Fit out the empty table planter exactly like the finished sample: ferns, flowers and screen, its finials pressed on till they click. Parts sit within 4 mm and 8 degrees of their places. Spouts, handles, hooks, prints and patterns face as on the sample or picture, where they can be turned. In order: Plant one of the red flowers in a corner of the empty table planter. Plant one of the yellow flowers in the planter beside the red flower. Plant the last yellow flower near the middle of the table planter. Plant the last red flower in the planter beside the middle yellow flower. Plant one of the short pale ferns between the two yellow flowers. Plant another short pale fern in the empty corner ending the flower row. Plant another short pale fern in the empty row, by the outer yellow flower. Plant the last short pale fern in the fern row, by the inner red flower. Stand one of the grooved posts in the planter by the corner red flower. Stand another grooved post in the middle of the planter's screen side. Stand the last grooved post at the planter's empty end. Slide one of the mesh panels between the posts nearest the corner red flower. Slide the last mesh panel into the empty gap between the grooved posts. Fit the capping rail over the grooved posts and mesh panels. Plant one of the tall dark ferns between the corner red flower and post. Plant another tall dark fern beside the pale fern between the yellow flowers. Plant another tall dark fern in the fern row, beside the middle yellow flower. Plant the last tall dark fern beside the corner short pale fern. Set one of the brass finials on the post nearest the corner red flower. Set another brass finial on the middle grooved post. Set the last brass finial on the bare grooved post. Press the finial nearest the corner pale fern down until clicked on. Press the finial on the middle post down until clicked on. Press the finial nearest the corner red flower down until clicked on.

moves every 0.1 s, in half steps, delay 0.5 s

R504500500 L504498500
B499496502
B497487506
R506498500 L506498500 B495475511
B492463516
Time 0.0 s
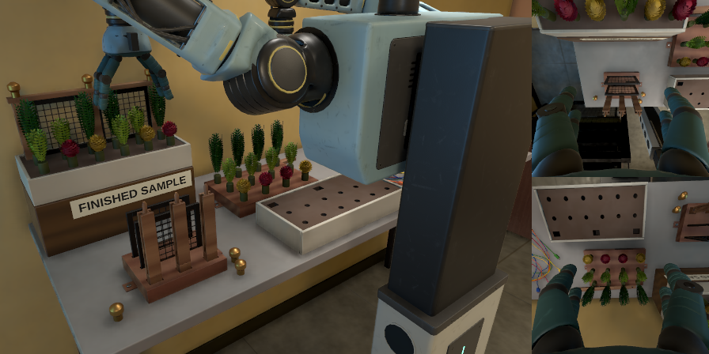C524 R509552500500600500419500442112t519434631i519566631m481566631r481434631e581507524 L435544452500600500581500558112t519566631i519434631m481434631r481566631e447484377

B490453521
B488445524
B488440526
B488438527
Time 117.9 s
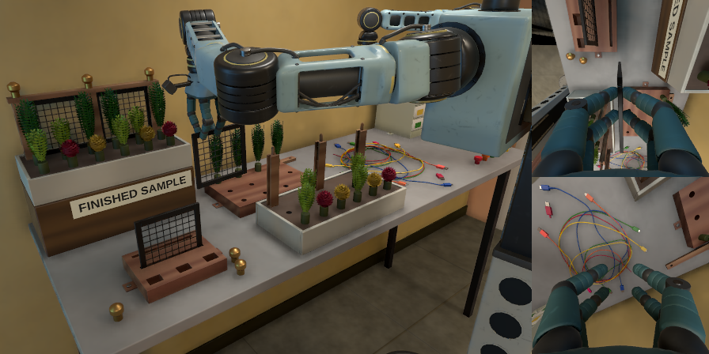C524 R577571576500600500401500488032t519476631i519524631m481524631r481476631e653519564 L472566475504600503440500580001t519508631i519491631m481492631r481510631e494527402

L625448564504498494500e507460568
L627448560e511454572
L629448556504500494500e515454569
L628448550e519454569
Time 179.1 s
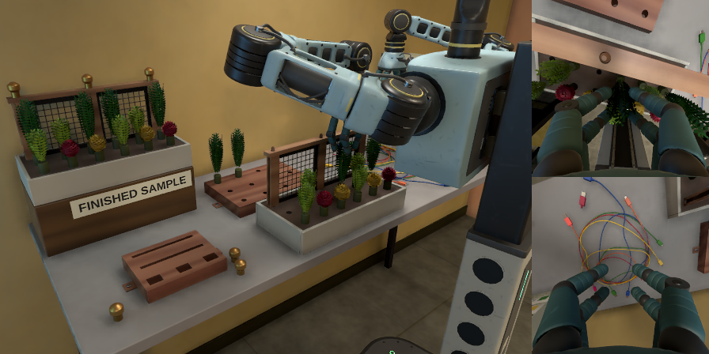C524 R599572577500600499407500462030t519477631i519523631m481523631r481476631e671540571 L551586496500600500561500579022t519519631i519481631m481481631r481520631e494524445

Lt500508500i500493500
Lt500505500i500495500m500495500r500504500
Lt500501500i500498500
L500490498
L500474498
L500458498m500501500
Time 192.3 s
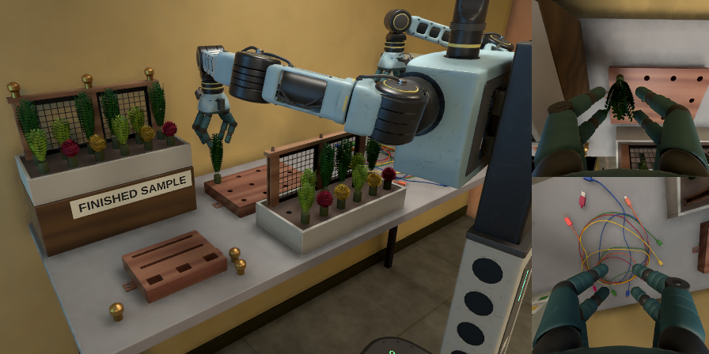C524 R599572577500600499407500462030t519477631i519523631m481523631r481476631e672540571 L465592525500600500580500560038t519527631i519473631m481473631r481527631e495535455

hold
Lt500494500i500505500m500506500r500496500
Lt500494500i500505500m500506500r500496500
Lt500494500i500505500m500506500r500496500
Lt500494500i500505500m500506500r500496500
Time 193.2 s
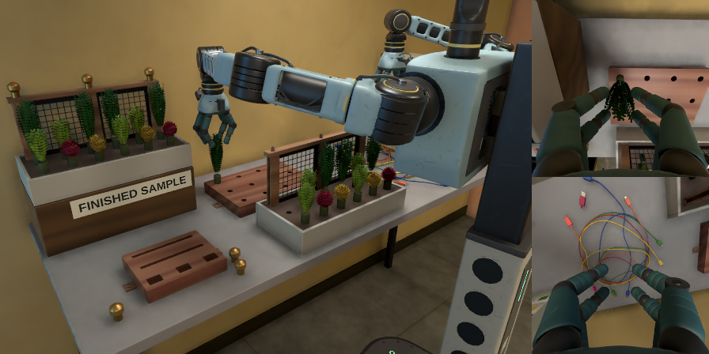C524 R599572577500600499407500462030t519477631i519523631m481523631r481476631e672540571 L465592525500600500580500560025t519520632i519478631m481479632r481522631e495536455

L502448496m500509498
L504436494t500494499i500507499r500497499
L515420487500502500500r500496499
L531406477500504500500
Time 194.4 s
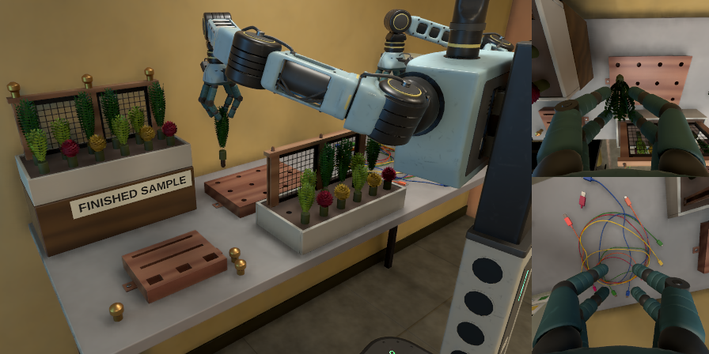C524 R599572577500600499407500462030t519477631i519523631m481523631r481476631e672540571 L473568519499600501582500557022t519518632i519480631m481481631r481519631e494523444

L582426402498512498500e509480430
L579426400498512498500e515478429
L575426398498512498500e523470427
L573430396498512498500e525476427
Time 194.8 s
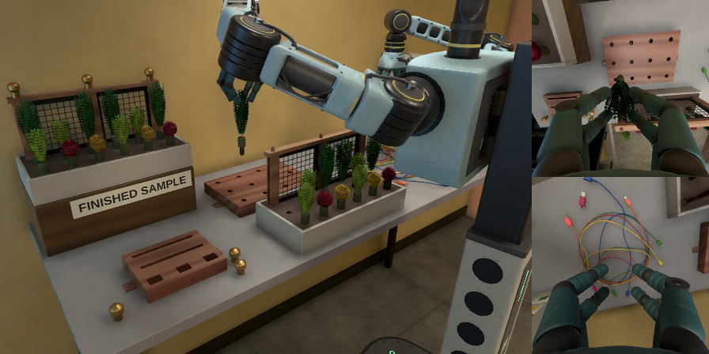C524 R599572576500600499407500462030t519477631i519523631m481523631r481476631e671540571 L488555506499600501586500551022t519518631i519480631m481481631r481519630e494518430

L567448397498512498500e521490429
L559476401498512498500e513508433
L544520422e503528440
L530564447498506496500e498540448
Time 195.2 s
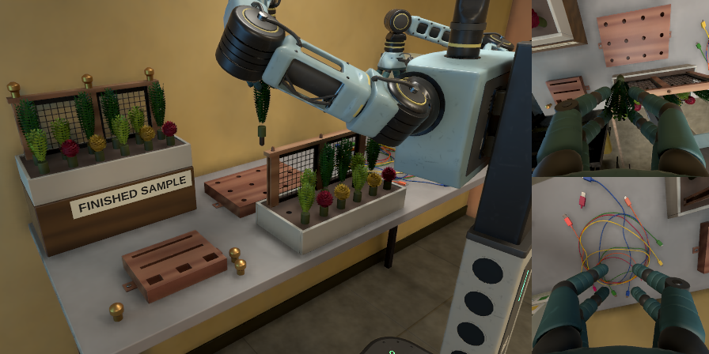C524 R599572576500600499407500462030t519477631i519523631m481523631r481476631e671540571 L501542491499600501589501545022t519518631i519480631m481481631r481519630e496514417

L515602469
L507626486
L504634494
L504634496500500500500
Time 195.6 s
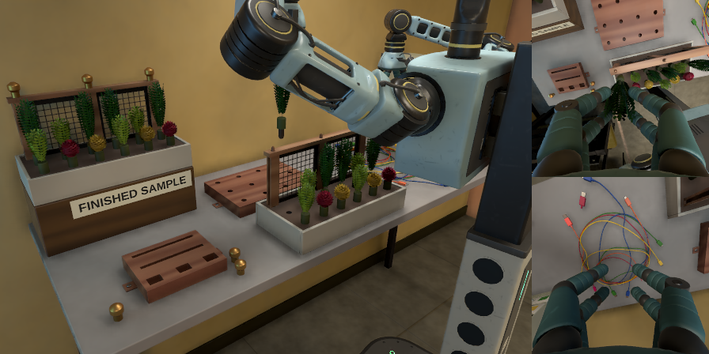C524 R599572576500600499407500462030t519477631i519523631m481523631r481476631e671540571 L512535475499600501592501539022t519518631i519480631m481481631r481519630e499514406

L504618496
L504600498
L502574498e499522488
L502552498
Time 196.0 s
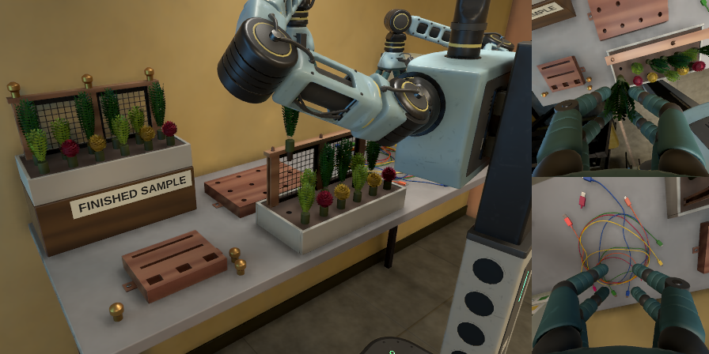C524 R598572576500600499407500462030t519477631i519523631m481523631r481476631e671540571 L514552470500600500593500537022t519518631i519480631m481481631r481519630e497523399

L502534498i500507498
L502522498
hold
hold
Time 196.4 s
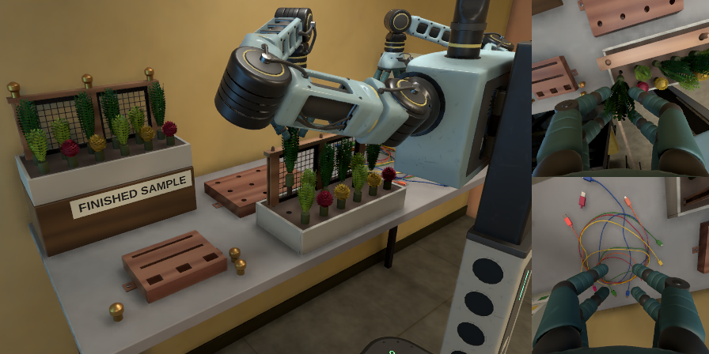C524 R598572576500600499407500462030t519477631i519523631m481523631r481476631e671540571 L514571470500600500593500538022t519518631i519480631m481481631r481519630e496530397

hold
hold
L500506498
L500514500
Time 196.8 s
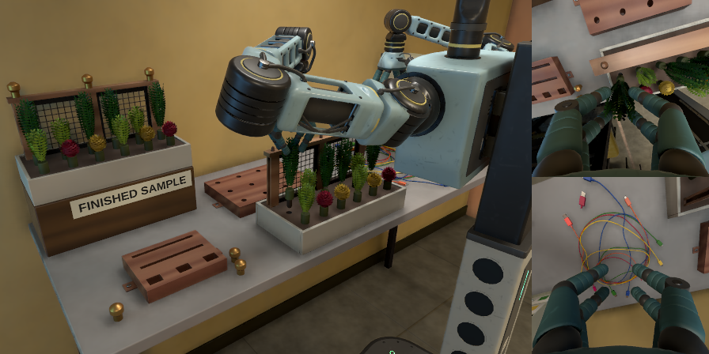C524 R599572576500600499407500462030t519477631i519523631m481523631r481476631e671540571 L515577470500600500593500537022t519518631i519480631m481481631r481519630e496531396

L500522500
L502526498
L502528498
L502530498
L502528498
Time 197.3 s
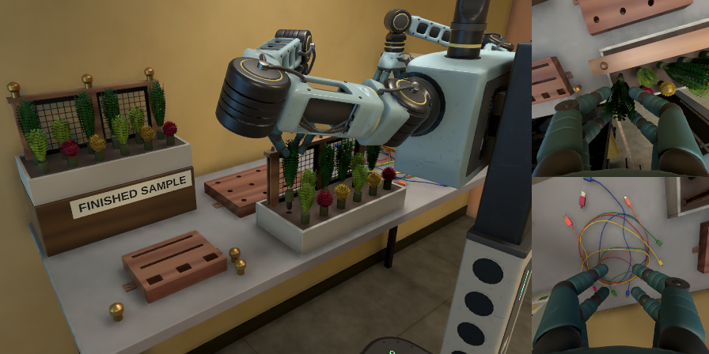C524 R599572576500600499407500462030t519477631i519523631m481523631r481476631e671540571 L514578470500600500593500537022t519518631i519480631m481481631r481519630e496532396

L502526498
hold
L502508498
hold
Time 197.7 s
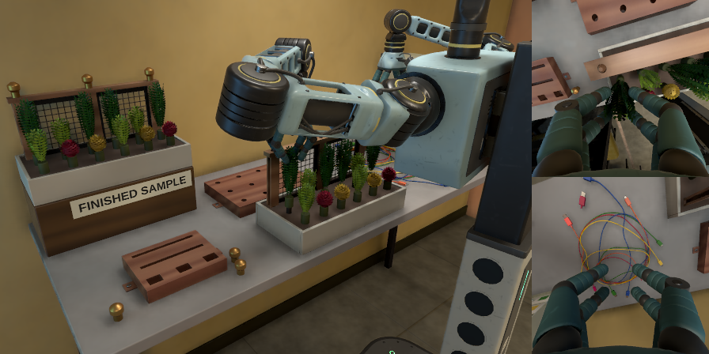C524 R598572576500600499407500462030t519477631i519523631m481523631r481476631e671540571 L514583470500600500593500537022t519518631i519480631m481481631r481519630e496533396

hold
Lt500496499i500505498m500505498r500497499
Lt500499500i500502500m500502500r500499500
Lt500501500i500499500m500499500r500501500
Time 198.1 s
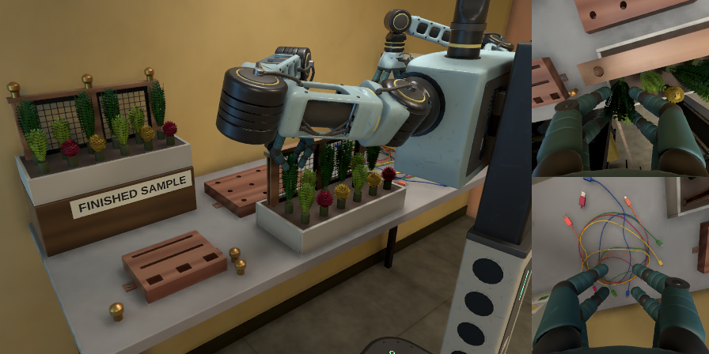C524 R598572576500600499407500462030t519477631i519523631m481523631r481476631e671540571 L514586470500600500593500537021t519518631i519480631m481481631r481519630e496534396

L500500498t500503500i500497500m500497500r500503500
Lt500505500i500495500m500495500r500505500
Lt500508499i500492499m500492499r500509500
Li500495499r500506500
Lt500503500i500498500m500497500r500502501
L502496498
L502484498m500501500r500499500
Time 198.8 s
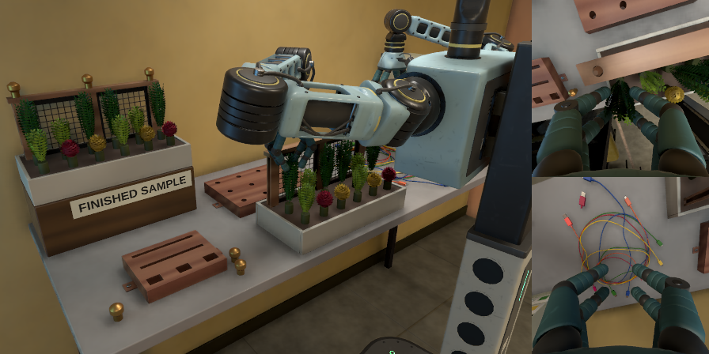C524 R599572576500600499407500462030t519477631i519523631m481523631r481476631e671540571 L515586470500600500593500537025t519520632i519479631m481479632r481520631e496534396

L502468498
L502454498
L500444498
L495438488500498500500
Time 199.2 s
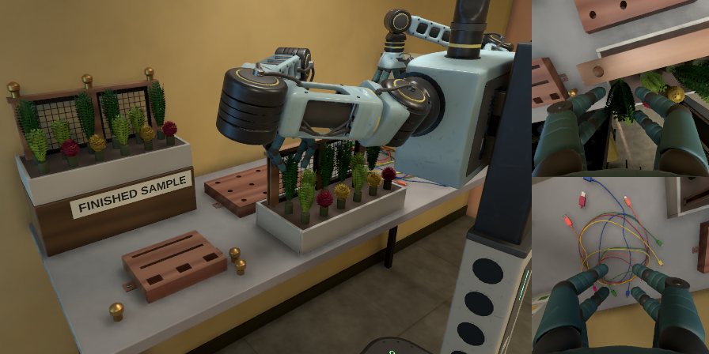C524 R598572576500600499407500462030t519477631i519523631m481523631r481476631e671540571 L514586470500600500593500537038t519527631i519473631m481473631r481527631e496534396

L487440475500496500500
L471460445500492500500
L456486418500488500500
L447516398498486500500
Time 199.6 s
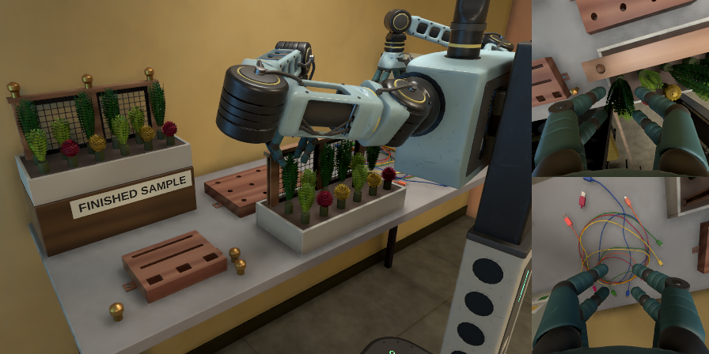C524 R598572576500600499407500462030t519477631i519523631m481523631r481476631e671540571 L515581470500600500593500537037t519526631i519474631m481474631r481526631e496533396

L441536389498484500500
L441548387498484500500
L441554387498482500500e588586422
L443562391498482500500e595568429
